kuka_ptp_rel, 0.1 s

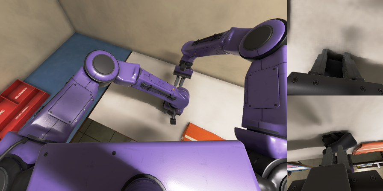R joints 112 14 17 76 18 -90 51, 455 -205 865, -59 21 -78, -33 -94 -1, 15. L joints 95 -20 57 82 -61 -66 91, 322 -160 797, 0 0 -100, 42 91 0, 39. Torso joints 766. Base. Camera 112 -1 1461, 44 -1 -90, -2 -100 0

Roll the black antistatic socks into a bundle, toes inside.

R: PTP_REL {A1 -3.10, A2 -0.43, A3 0.50, A4 -3.00, A5 2.08, A6 -3.27, A7 1.07}
R: GRIP(30.2)
L: PTP_REL {A1 0.09, A2 -0.01, A3 0.00, A4 0.16, A5 -0.07, A6 0.06, A7 0.16}
